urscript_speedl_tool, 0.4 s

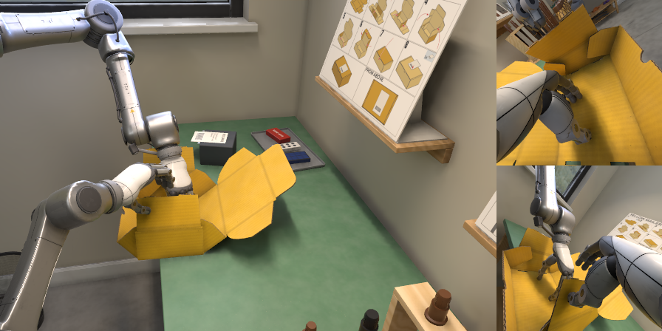R -204 548 782, 29 82 50, 41 -57 71, 56, tips 13 15 134, 25 87 135, 6 87 135, -11 88 131. L -174 677 888, 1 100 0, -47 1 88, 65, tips 12 -11 134, 25 -92 135, 7 -92 135, -11 -92 131. Base. Camera 1495, 2 51 86, 100 -3 0

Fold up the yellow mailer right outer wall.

speedl(in_tool([0.033, 0.022, 0.037, 0.00, 0.00, 0.00]), a=5) # right
rq_move(122) # right
set_thumb([0.000, 0.000, 0.000]) # right
set_index([0.000, 0.000, 0.000]) # right
set_middle([0.000, 0.000, 0.000]) # right
set_ring([0.000, 0.000, 0.000]) # right
speedl(in_tool([0.000, 0.002, 0.000, 0.00, 0.00, 0.00]), a=5) # left
rq_move(81) # left
set_thumb([0.000, 0.003, -0.001]) # left
set_index([0.000, 0.000, 0.000]) # left
set_middle([0.000, 0.002, -0.001]) # left
set_ring([0.000, 0.000, 0.000]) # left
set_base([0.000, 0.000, 0.000])
